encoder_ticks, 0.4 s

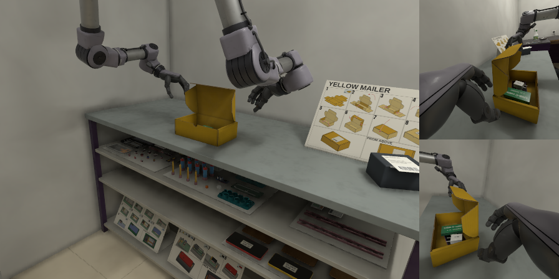R joints 2 20 94 77 -74 -42, 434 -196 170, -14 53 -84, 69 66 30, 53, tips 15 13 124, 24 80 125, 5 81 125, -14 81 122, -35 81 109. L joints 2 18 94 74 -77 -43, 422 195 162, -18 -49 -86, -66 70 -26, 52, tips 15 -13 124, 23 -80 125, 5 -80 125, -14 -81 121, -35 -81 110. Torso joints 647. Base. Camera -555 -666 406, 77 53 -34, 58 -82 3
2074,2270,3113,2923,1204,1568,53,15,13,124,24,80,125,5,81,125,-14,81,122,-35,81,109,2072,2258,3116,2891,1168,1557,52,15,-13,124,23,-80,125,5,-80,125,-14,-81,121,-35,-81,110,647,0,0,2048

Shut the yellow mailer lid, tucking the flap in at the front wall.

2204,2227,2936,2948,1145,1664,53,15,13,124,23,80,125,5,81,125,-14,81,122,-35,81,109,2203,2243,2930,2960,1143,1656,52,14,-13,124,23,-80,125,5,-80,125,-14,-81,121,-35,-81,110,647,0,0,2048
